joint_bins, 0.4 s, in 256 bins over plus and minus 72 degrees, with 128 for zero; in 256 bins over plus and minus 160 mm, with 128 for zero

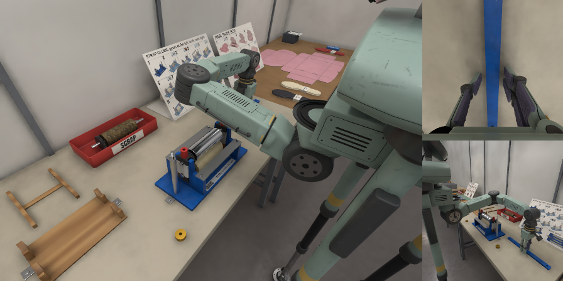R joints -8 102 93 104 79 84 -4, 588 -342 819, 0 0 -100, -100 1 0, 44. Torso joints 605. Base. Camera 195 463 1385, 44 -62 -65, -81 -59 3

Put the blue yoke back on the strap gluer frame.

128 128 128 128 128 128 128 33 128 128 128 128
